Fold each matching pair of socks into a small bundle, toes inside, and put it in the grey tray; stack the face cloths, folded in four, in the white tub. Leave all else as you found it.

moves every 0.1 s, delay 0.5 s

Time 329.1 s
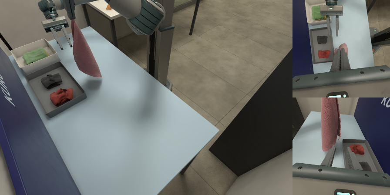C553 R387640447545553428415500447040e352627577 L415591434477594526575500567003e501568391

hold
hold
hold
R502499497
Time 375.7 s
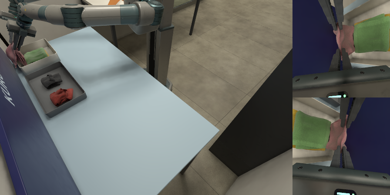C553 R285655480472578444439441447008e349612589 L299655463441578481561559553008e417592441

R510501507 L510501507502500498500
hold
hold
hold
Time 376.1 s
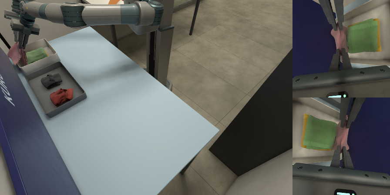C553 R289656484475581447437445445008e349612593 L304656468444581484563555555008e418590440

hold
hold
hold
hold
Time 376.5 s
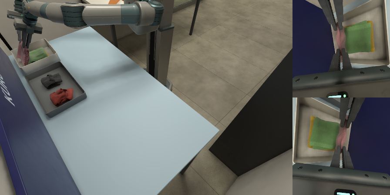C553 R292657487477583449435448444008e349612596 L307657470446583485565552556008e418590440

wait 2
R505501503 L505501502
R508504505e500501505 L508504505
R511508509e500501510 L512508508
R513510511e500503512 L514510510
R515511512 L515512511
R515513512501500499500 L515513512
R515514512 L515514511
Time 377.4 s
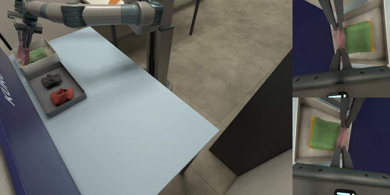C553 R293657488478583449435448444008e349612597 L308657471446583486565552556008e418590439

R513514511 L514515511501499499500
R513515510 L514515510
R513515510501500499500 L513516510501500498500
R512516510 L513516509
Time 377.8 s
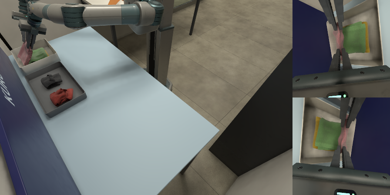C553 R297661491478583449435448444008e349613602 L311661474446583485565552556008e419591438

R512515509501500499500 L512515508501500499500e498507501
R511514508501500499500 L511514508501500499500e498505502
R510514508502500498500 L511514508502500498500
R510514508 L510514507
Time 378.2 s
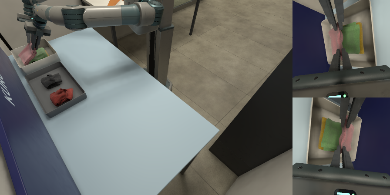C553 R301666494478583449435449444008e350615606 L315666478447583486565551556008e419593437

R509513507502500498500 L510513507502500498500
R508512506502500498500 L509512506502500498500
R507509505 L507509505
L505506503
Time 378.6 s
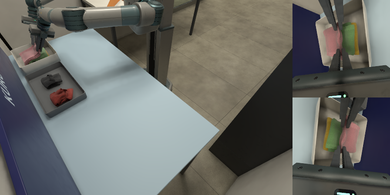C553 R304671497479584450434450444008e350618610 L318671480448584487566550557008e419594437

hold
hold
hold
hold
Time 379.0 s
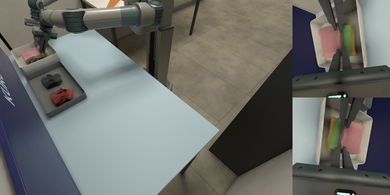C553 R306674499481585451434452443008e351619611 L320674482449585488567548557008e418595437

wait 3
R502499500501500500500 L502498500500500499500
R502498500501500499510 L503497500501500499510
R503497501
R503496501501500499516 L503496500501500499509
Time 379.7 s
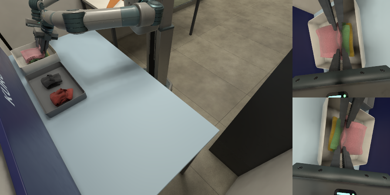C553 R306675499481585451433453443008e351620611 L321676483449586488567547558008e418596437

R503495501502500499500 L503495501501500498500
R503494501502500498508 L503494501502500498508
R503494501502500498500 L503494501502500498500
R503492501502500497500 L503493501502500498500
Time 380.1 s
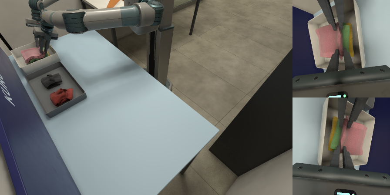C553 R307675500482586452433453442018e351619611 L321675483450586489567546558018e418596437

R504491501502500497500 L504492501502500497500
R504489502503500497500 L505490502503500497500
R505488503503500497500 L506488503503500497500
R505486504503500497500 L506486503503500497500
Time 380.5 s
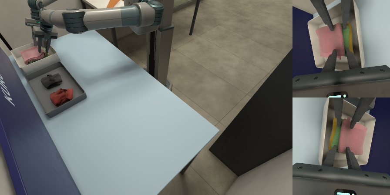C553 R307674500483587453432455442034e351619611 L321674483452587490568544558034e418596437

R505484505503500497500 L507484503503500497500
R505482506503500497500 L507483503503500497503
R505482506503500497500 L508482502503500497500
R505482506503500497503 L508482502503500497500
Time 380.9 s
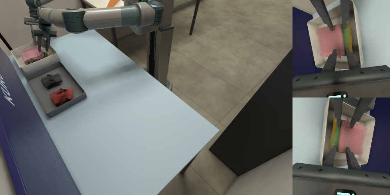C553 R308672501486588455431459441034e350617610 L322672484454589492569541559034e419595437

R505482507 L509482501502500497500
R505481508502500498504e499488498 L510482501502500497503
R504481509502500498500e500487499 L512480501502500498500e500495499
R504480510503500497500 L514480500502500498500e505488496
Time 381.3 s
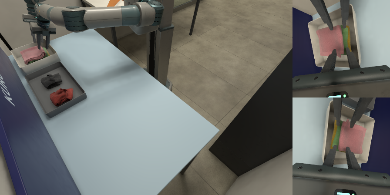C553 R309667502489590459429464439034e350614609 L324667485457590495571536561037e420593436

R504479510 L515480498502500498500
R504479511502500498504 L516479497502500498503
R504480511502500498500 L515480497502500498500
R504481510502500498500 L515481498502500498500
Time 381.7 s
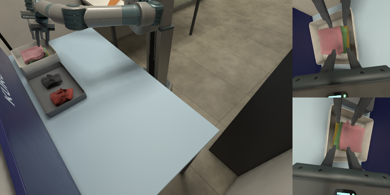C553 R310662504491591460429466439039e350611609 L326662485460592497572533562040e420591435

R503484508 L513484498
R503487507 L511487498501500498500
R502491505501500499500
R502494502501500499503 L504495499501500499503
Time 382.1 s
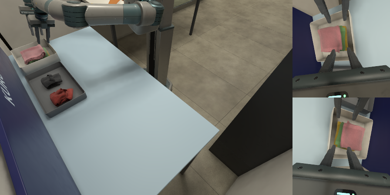C553 R311656508493593463428470438043e350606610 L331656485462593499572530562043e423586433

hold
hold
hold
hold
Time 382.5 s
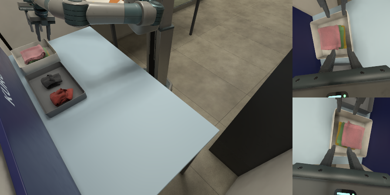C553 R311652511495593464427472437043e351604611 L334652484464593500573528563043e425584431

hold
hold
R506498502500500500507 L509497498500500500507
R511496505501500500515 L516496497500499499515
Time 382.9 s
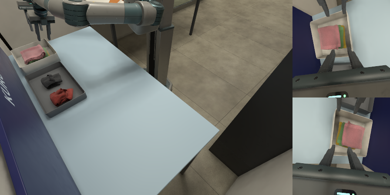C553 R311651511496593465427473437046e350604610 L334651484464593501573527563046e425583431

R517493508501501499500 L525493495
R521491509502501499508 L531492494501499498508
R524490511502502499500 L536490493501499498500
R527490512503502498508 L540490492501499497509e519490481
R529489513503502498500e503491511 L543489492501499496500e521488480
R531488514503502498508 L546489491501499496508
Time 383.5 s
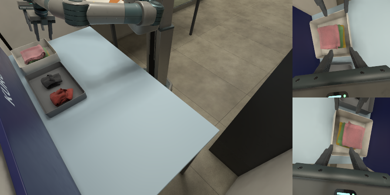C553 R313651512496594465427473437061e351604612 L336651484465594501573527563061e427583429

R532487515503502498500 L548488491501498496500
R534488515504502497508 L550488490501498496508
R534488515504502497500 L550488490501498496500
R534487515504502497509 L550488490502499496508
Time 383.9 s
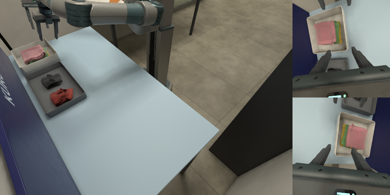C553 R320648515496594467425476438077e352602616 L347648482466594501573525564078e433579422

R533488515504502498500 L549488490502499496500e527491481
R532488515504502498508 L547488490502499496508
R531489514503502498500 L545488491501499496500
R529489514503502498508e503491506 L543490492501498496508
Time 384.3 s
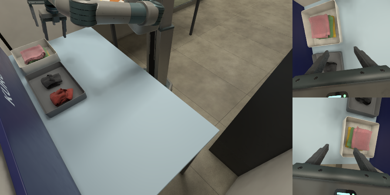C553 R328645519497595470424478439093e352599619 L359645479469595501572522565094e439577417

R526490512503502498500e503491506 L539491493501499496500
R523491511503501498508 L535492494501499497508
R520492509502501498500 L529493494501499497500
R516494507 L524494495
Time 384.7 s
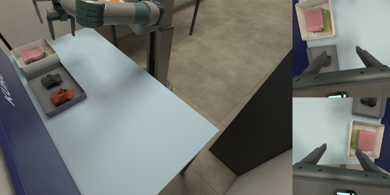C553 R339642524499597474422483440110e354597623 L375641476473596503572518567110e450573409

R511496505501501499500 L516495497
R506497503
hold
hold
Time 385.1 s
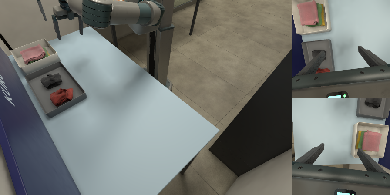C553 R346639528500597477420486441126e355594626 L387639474476597504572515568126e457571405

L502500500
hold
hold
hold
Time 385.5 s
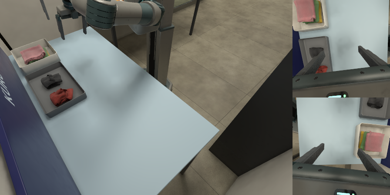C553 R349638529501597478420488442126e355593626 L391637473478597504572514569126e459571404

L501499500
hold
hold
hold
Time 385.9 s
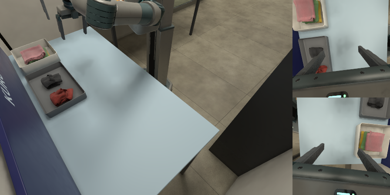C553 R349638529501597478420488442126e355593626 L392637473478597504572513569126e459571404

hold
hold
hold
hold
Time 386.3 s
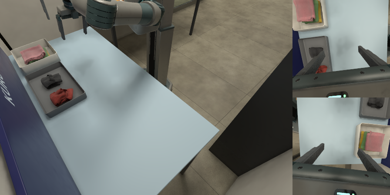C553 R349638529501597478420488442126e355593626 L392638473478597504572513569126e459571404

done
